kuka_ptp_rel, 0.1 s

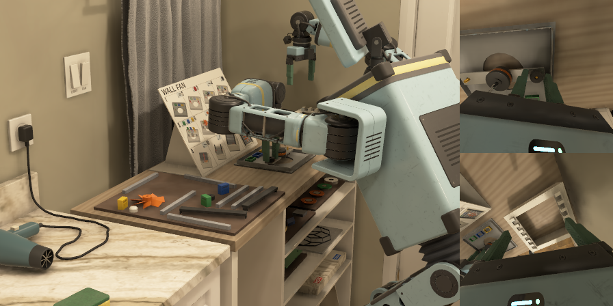R joints 147 26 -102 44 -74 105 -163, 659 -314 214, 0 0 -100, 0 -100 0, 110. L joints 127 20 -90 99 94 -90 -101, 491 41 35, -1 -1 -100, 0 100 -1, 33. Torso joints 305. Base. Camera -960 1743 706, 66 -69 -28, -72 -69 0

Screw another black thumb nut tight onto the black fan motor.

R: PTP_REL {A1 0.03, A2 0.08, A3 0.01, A4 0.15, A5 0.01, A6 -0.01, A7 0.07}
L: PTP_REL {A1 0.74, A2 -0.01, A3 0.63, A4 -0.07, A5 0.80, A6 -0.77, A7 0.00}
L: GRIP(38.7)
